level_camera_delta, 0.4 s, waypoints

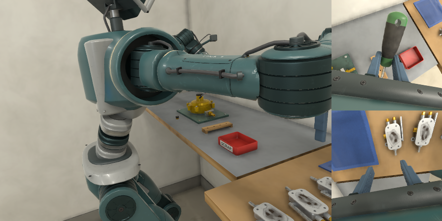R 366 249 504, 0 100 0, -90 0 -44, 60. L 197 159 897, 59 78 -20, -30 -1 -95, 25. Base. Camera 380, -3 29 96, 99 11 0

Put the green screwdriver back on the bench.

R500500500 L534526511500435523476
